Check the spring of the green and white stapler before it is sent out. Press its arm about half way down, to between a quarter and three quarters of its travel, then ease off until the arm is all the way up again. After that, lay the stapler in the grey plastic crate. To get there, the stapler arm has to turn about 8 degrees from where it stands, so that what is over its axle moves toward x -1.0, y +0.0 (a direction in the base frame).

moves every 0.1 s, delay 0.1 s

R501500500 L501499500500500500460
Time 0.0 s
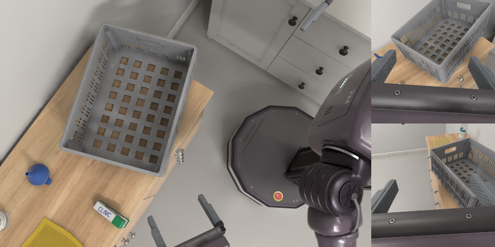C580 R555678343438532429424496565110e659700407 L494687234455545577589528536110e587699171

L497505498500499499460
L491514496500496498460
L484523494501493497500
L477531492501491496460
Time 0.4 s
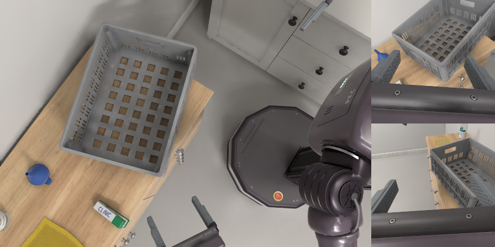C580 R555678343438532429424496565110e659700407 L490693232452546575588525541083e588700171

L473536490501490495472e499504501
L472539489501488495500e496505501
L472539489501487495500e495505501
R502499500 L472539488501487494500e493503500
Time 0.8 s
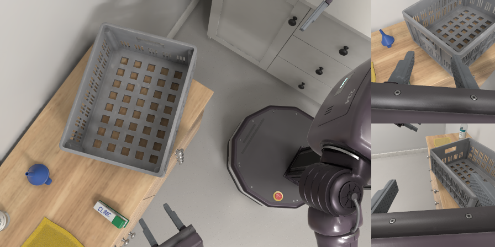C580 R555678343438532429424497565110e659700407 L478710228444549567581517555055e586701172

L472539488501487493500e490501499
L472539489501486493500e488501499
L472539489501486494500e486503500
L472539489501486494500e484502500
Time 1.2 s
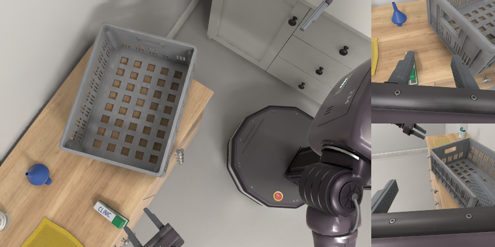C580 R555678343438532429424496565110e659700407 L465728223438554556570508571055e581702171

L473538489501487494500e482501500
L475535490501488494500e480500500
L479529491500490496500e482501501
L485521493500492497500e486501501
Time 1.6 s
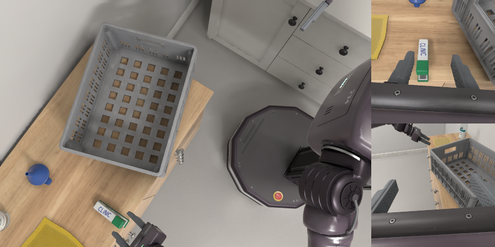C580 R555678343438532429424497565110e659700407 L454744218434559546557501582055e573702171

L492511496
L498503499
L501499500500499500500
hold
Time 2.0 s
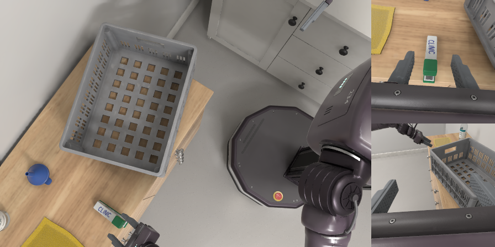C580 R555678342438532429424496565110e659700407 L451747217433560543554500584055e572702171

L501499500500500500460
L499502501500500500460
L497506503500500500460
L496509503
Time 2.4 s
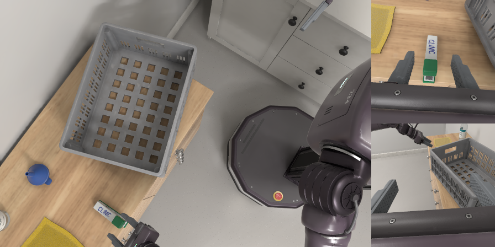C580 R555678343438532429424496565110e659700407 L450749217433560543554500584053e570702171

L496510502500500500460
L497510502500500500461
L498510502e495503502
L499510502
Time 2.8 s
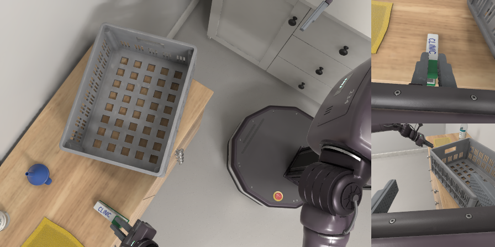C580 R555678343438532429424497565110e659700407 L448754218433560543554500584000e568703172

L500510501
L501510500
L502509499
L503508499
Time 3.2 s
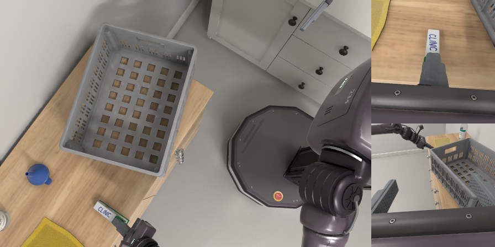C580 R555678343438532429424497565110e660700407 L448758218433560543554500584000e567703172

L504507499
L504505499
hold
hold
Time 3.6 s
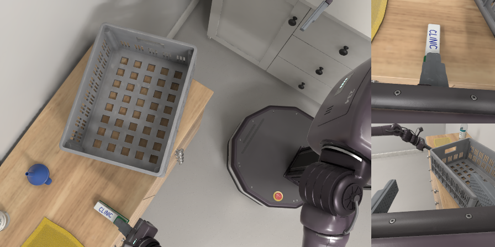C580 R555678343438532429424496565110e660700407 L449761218433560543554500584000e568703172

hold
L500496501
L499493502
L499492502e498503501
L499492501e498503501
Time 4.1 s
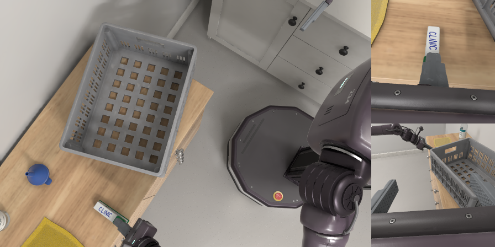C580 R555678343438532429424496565110e659700407 L448759219433560543554500584000e568703172

L500490500
L500489500
L501493500
hold
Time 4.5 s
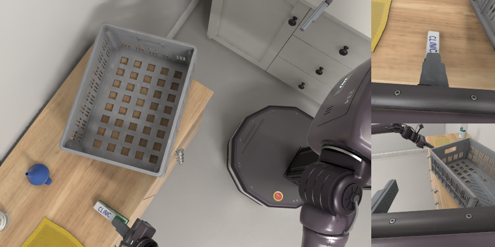C580 R555678343438532429424496565110e659700407 L448755219433560543554500584000e567703172

L501498500
hold
hold
hold
L502498501
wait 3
